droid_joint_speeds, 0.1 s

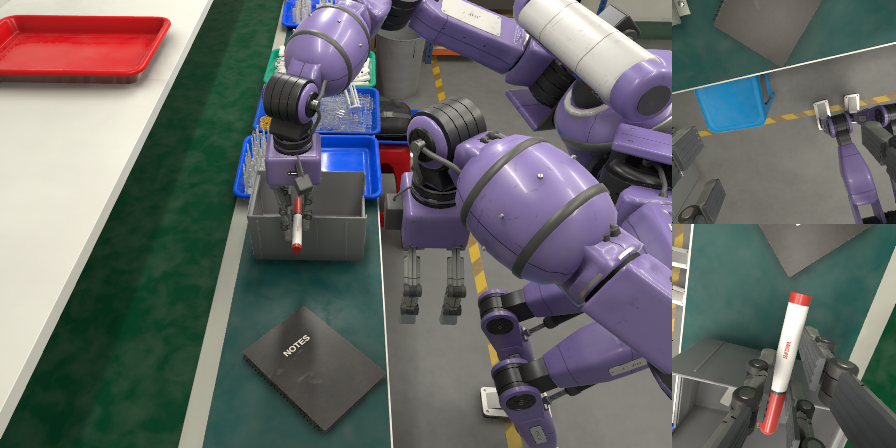R joints 146 42 -101 82 -65 79 -28, 633 64 165, 0 0 -100, 100 5 0, 16. L joints 131 108 -69 127 116 -101 52, 437 290 252, 0 0 -100, 0 -100 0, 128. Torso joints 273. Camera 552 821 842, 1 -74 -67, -100 -2 1

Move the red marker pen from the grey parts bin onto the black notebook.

[-0.04, -0.53, 0.13, -0.39, 0.01, 0.03, 0.06, 0.92, 0.00, 0.00, 0.00, 0.00, 0.00, 0.00, 0.00, 0.00, 0.000]
